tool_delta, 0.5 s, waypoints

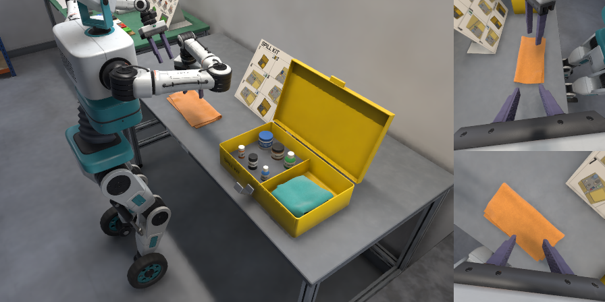R -158 881 1424, 2 100 9, 89 2 -45, 72. L -300 821 1639, 37 85 -38, -72 0 -70, 51. Base. Camera 994, -1 65 76, 100 1 0

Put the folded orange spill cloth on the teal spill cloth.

R525484531497494540510 L500500500 B500500500
